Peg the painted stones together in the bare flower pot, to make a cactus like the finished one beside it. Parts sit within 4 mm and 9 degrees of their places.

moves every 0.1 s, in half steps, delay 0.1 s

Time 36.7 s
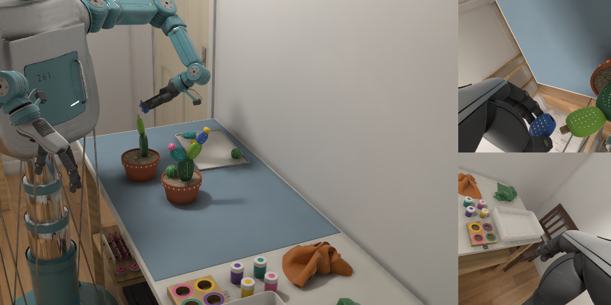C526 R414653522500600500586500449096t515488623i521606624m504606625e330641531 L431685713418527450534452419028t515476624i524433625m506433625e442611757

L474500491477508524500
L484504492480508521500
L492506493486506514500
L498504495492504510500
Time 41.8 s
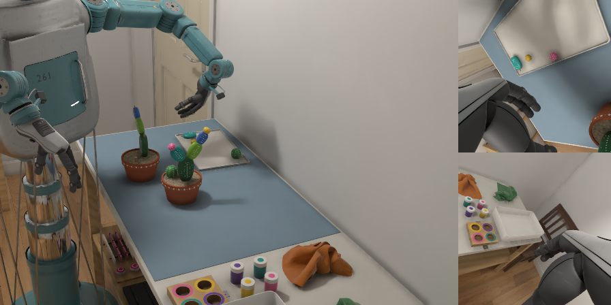C526 R414653522500600500586500449096t515488623i521606624m504606625e330641531 L465692721418551474486438423056t515489624i524418625m507417625e449614749

L584530515502516465500
L582532514500516464500
L578534515500516464500
L573536515502516465500e508502488
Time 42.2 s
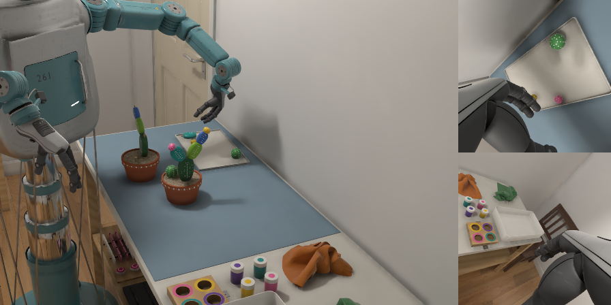C526 R414653522500600500586500449096t515488623i521606624m504606625e330641531 L484699724431571484462446425056t515489624i524418625m507417625e452615746

L567536513502516465500
L564536512500518464500
L557536514500518464500
L551536512500516464500
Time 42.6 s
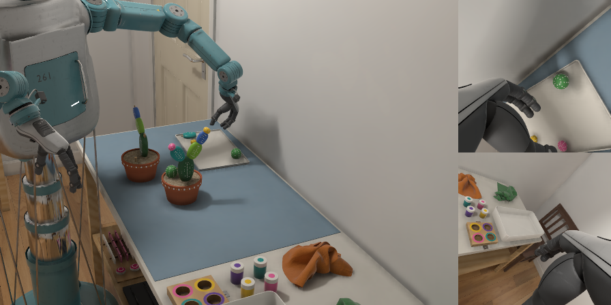C526 R414653522500600500586500449096t515488623i521606624m504606625e330641531 L499707728450586492441459430056t515489624i524418625m507417625e453616744

L543538511500516464500
L537538509500518464500
L529536508500518464500
L521536505499516466500
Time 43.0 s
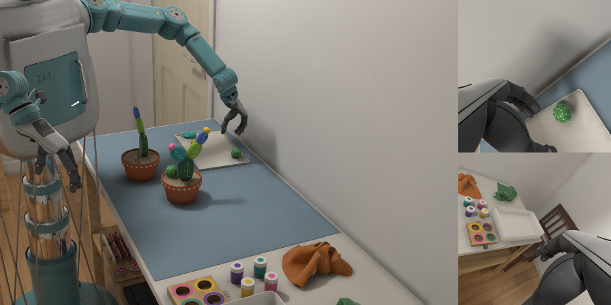C526 R414653522500600500586500449096t515488623i521606624m504606625e330641531 L510715730472596498424477439056t515489624i524418625m507417625e452619744

L513532505500514470500
L508526503499514474500
L504518501498510480500
L500512500500506487500
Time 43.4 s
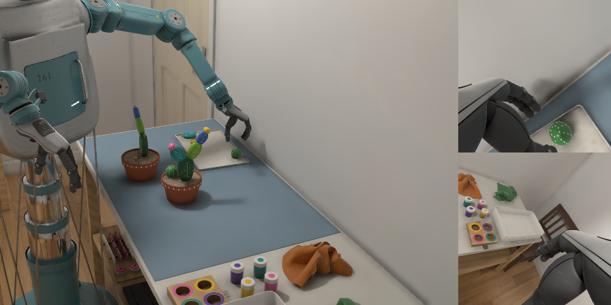C526 R414653522500600500586500449096t515488623i521606624m504606625e330641531 L514721732494600500415495448056t515489624i524418625m507417625e450621745

L500506500500504494500
hold
hold
hold
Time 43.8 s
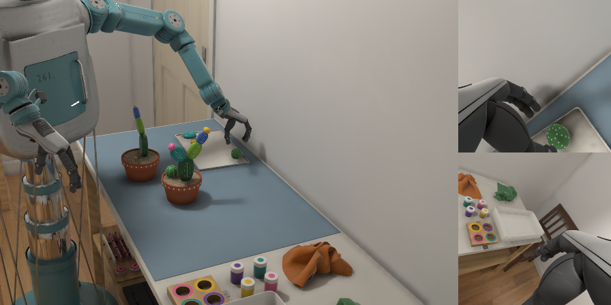C526 R414653522500600500586500449096t515488623i521606624m504606625e330641531 L515723731500600500413500451056t515489624i524418625m507417625e450622746

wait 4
L499506502
L500514500
L500524500
L501530498501500498500
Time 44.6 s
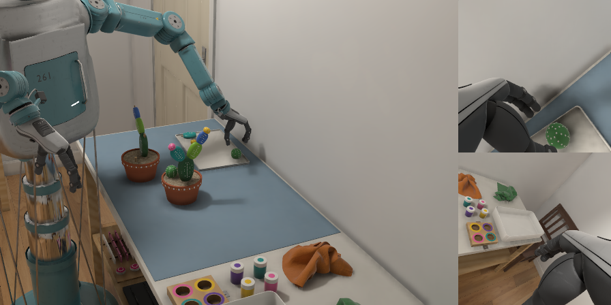C526 R414653522500600500586500449096t515488623i521606624m504606625e330641531 L515725732500600500413500451056t515489624i524418625m507417625e450623745

L500534500
L501536498
L500534500
L500528500t500497500i500503500m500503500
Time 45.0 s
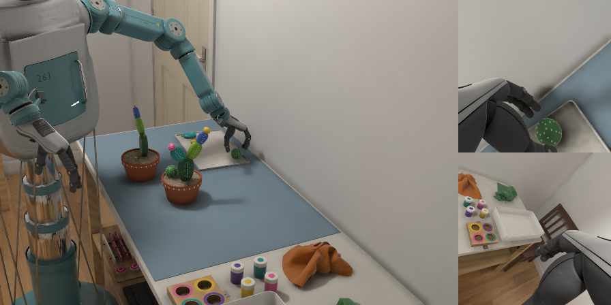C526 R414653522500600500586500449096t515488623i521606624m504606625e330641531 L515732732500600500413500451056t515489624i524418625m507417625e451628742

L500518500t500495500i500505500m500505500
L500510500t500498500i500501500m500501500
L500506500t500494500i500502500m500503500
Lt500499500i500502500
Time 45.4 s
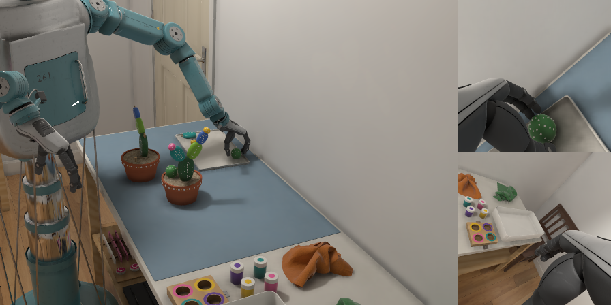C526 R414653522500600500586500449096t515488623i521606624m504606625e330641531 L515736732501600500413500451050t515486624i524421625m507420625e451631739

L500500500t500497500
Lt500491499i500506500m500505499
Lt500496500i500505500m500505500
Lt500496500i500505500m500505500
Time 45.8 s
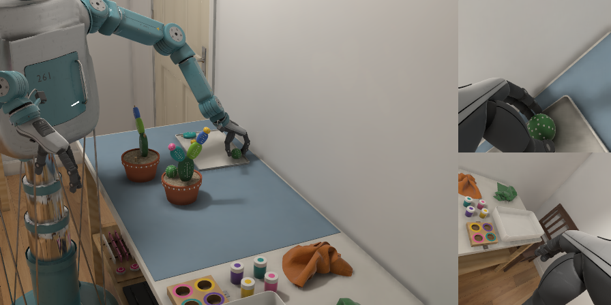C526 R414653522500600500586500449096t515488623i521606624m504606625e330641531 L515736732501600500413501451039t515479624i524426625m507425625e451632739

Lt500503500i500505500m500504500
Li499500500m500505500
Li500499500m500505500
Li500501500m499500500
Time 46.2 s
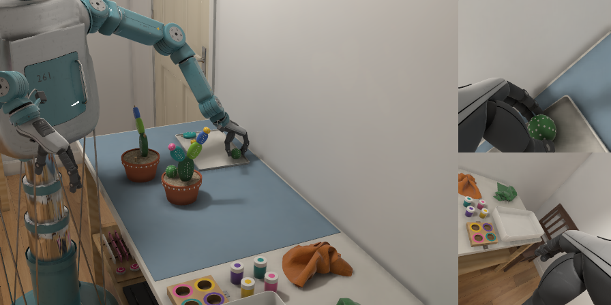C526 R414653522500600500586500449096t515488623i521606624m504606625e330641531 L515736732501600500413501451037t515481624i523428626m507430625e451632739

Lt500493499i500505499m500502499
Lt500489499i500507499m500503499
Lt500492499i500504499m500503499
Lt500492499i499504499m500504499
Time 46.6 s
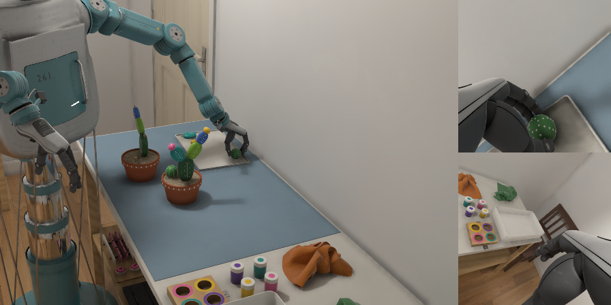C526 R414653522500600500586500449096t515488623i521606624m504606625e330641531 L515736732501600500413501451034t515480624i524431625m506431625e451632739

Lt501490498i499505499m500505498
Lt501489498
Lt501488498i499507499m500506498
Lt501488498
Lt501487498m499507498
L500494500
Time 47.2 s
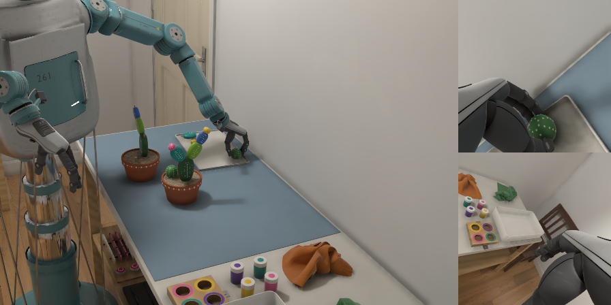C526 R414653522500600500586500449096t515488623i521606624m504606625e330641531 L515736732501600500413501451033t515479624i524431625m507431625e451632739

L500486500t501486497i499507498
L501470498503500503500e505474510
L499456496504498506500e506464513
L500438489509498510500t501485497i499508498m500507498
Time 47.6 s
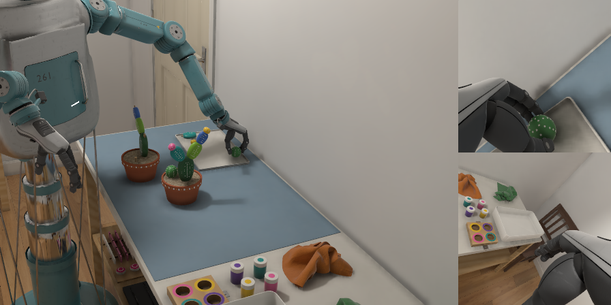C526 R414653522500600500586500449096t515488623i521606624m504606625e330641530 L515733732500600501413500451033t516479624i524431625m506432625e451629740

L498428482514500515500t501483496i499509498m500508497
L494418470519502519500
L489412460520504522500
L484410448515506522500
